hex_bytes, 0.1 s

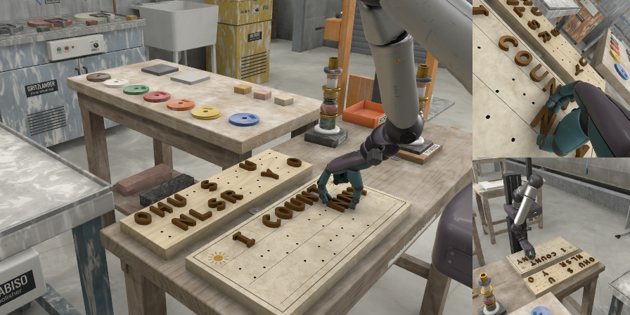R 249 555 947, 0 100 0, -86 0 51, 46, tips 15 14 124, 24 77 125, 6 74 125, -10 43 56, -22 41 51. Base. Camera 601, 0 43 90, 100 -1 0

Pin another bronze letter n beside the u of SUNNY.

7FA80A7AD8008008006958008008008008008008008008008007F3826800800800800800800
